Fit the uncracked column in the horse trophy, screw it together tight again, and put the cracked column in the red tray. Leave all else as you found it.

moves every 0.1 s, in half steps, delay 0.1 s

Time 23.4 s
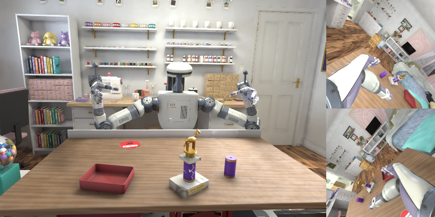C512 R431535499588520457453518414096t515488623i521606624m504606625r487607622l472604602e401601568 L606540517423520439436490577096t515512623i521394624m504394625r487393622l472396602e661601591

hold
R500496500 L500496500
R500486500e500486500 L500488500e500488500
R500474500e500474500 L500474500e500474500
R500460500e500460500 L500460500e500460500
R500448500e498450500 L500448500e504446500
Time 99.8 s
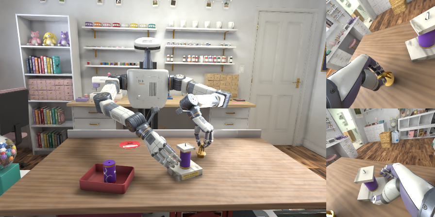C512 R511592440574566511516499401074t515502625i521591626m504591625r487592622l472593608e418553521 L548595478500600500427500568011t516469624i521443626m504443626r488450622l472448609e590549553

L500484498i499515494
L498456496
L490426486500498500500
L478410470500496500500
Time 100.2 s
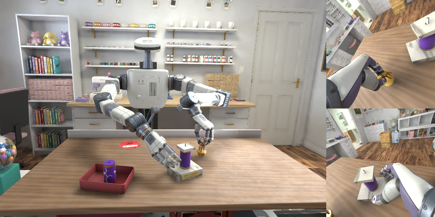C512 R512592440574566511516499401074t515502625i521591626m504591625r487592622l472593608e418553521 L548591478500600500427500568011t516469624i520444626m505444625r488451621l472450610e590548553

L466408452500494500500e454458446
L458412440500494500500
L454416432500492500500
L452420430500492500500
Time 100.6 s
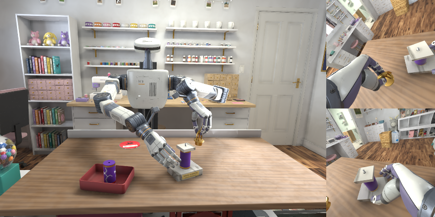C512 R511592440574566511516499401074t515502625i521591626m504591625r487592622l472593608e417553521 L542574469500600500424500565011t516469624i520444626m505444625r488451621l472450610e583541544

L449428426500492500500
L445438420498492500500
L441448416498490500500
L441458414498492498500
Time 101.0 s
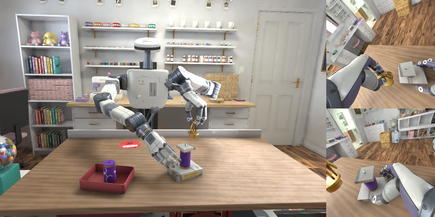C512 R512592440574566511516499401074t515502625i521591626m504591625r487592622l472593608e417553521 L532561454499600500421499561011t516469624i520444626m505444625r488451621l472450610e567534533

L449478424498492498500
L462506444
L480524470
L494518486
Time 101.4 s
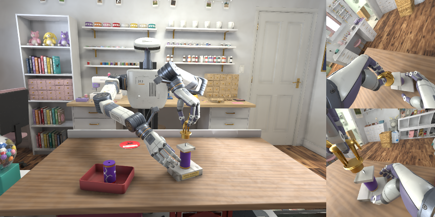C512 R511592440574566511516499401074t515502625i521591626m504591625r487592622l472593608e417553521 L522558441500600500418500557011t516469624i520444626m505444625r488451621l472450610e546527526

L500508496
hold
hold
L500506500496508496500e516500502
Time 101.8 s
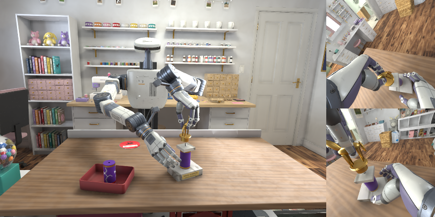C512 R512592440574566511516499401074t515502625i521591626m504591625r487592622l472593608e418553521 L522559440500600500418500557011t516469624i520444626m505444625r488451621l472450610e544528525

L500510498494516492500
L502514498494516492500
L502514500
L500514500
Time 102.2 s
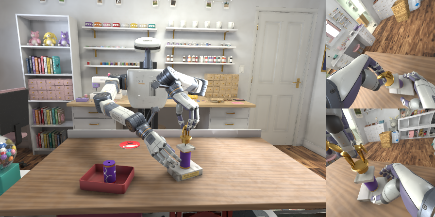C512 R512592440574566511516499401074t515502625i521591626m504591625r487592622l472593608e418553521 L522561440504600496423505563011t516469624i520444626m505444625r488451621l472450610e547529526

L498510500
L500506500t501481494m500507498r500501500
L500502500
hold
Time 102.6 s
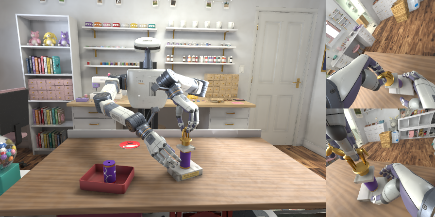C512 R512592440574566511516499401074t515502625i521591626m504591625r487592622l472593608e418553521 L522563440504600496423506564011t516469624i520444626m505444626r488451621l472450610e548531526

hold
hold
L500504500
L500508500500502500500
